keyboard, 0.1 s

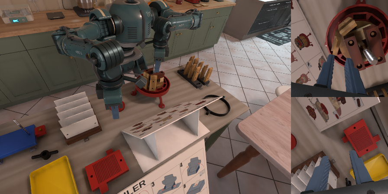R -81 390 314, 0 100 0, 21 0 -98, 36. L 84 427 630, 1 100 0, 7 0 100, 20. Base. Camera 677, 4 71 70, 100 -6 0

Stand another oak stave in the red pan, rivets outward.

L> d19 f1 w12 q2
